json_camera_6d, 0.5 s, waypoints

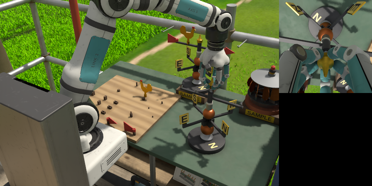R 276 -36 1153, 4 84 54, -19 -52 83, 23, tips 0 -19 147, 18 -6 147, 11 16 147, -12 16 147, -18 -6 147. Base. Camera 901, -5 -84 -54
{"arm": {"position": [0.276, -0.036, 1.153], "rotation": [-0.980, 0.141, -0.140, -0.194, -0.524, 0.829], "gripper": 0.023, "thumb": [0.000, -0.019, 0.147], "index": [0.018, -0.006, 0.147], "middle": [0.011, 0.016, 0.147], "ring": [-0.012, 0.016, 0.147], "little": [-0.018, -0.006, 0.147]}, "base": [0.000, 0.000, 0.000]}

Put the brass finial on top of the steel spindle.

{"arm": {"position": [0.275, -0.036, 1.155], "rotation": [-0.980, 0.142, -0.138, -0.193, -0.524, 0.830], "gripper": 0.008, "thumb": [0.000, -0.012, 0.144], "index": [0.008, -0.003, 0.142], "middle": [0.005, 0.006, 0.142], "ring": [-0.005, 0.006, 0.141], "little": [-0.007, -0.002, 0.141]}, "base": [0.000, 0.000, 0.000]}
